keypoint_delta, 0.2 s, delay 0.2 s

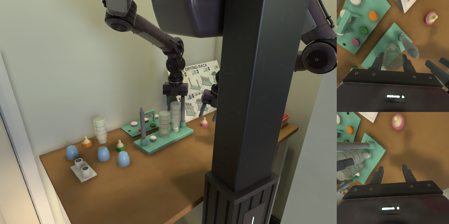R 174 440 909, -27 96 13, 96 28 -9, 53. L 29 415 956, 0 100 0, 98 0 -19, 51. Base. Camera 556, -1 41 91, 100 1 0

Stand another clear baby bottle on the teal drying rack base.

R500500500 L498503500490499503510499499 B500500500
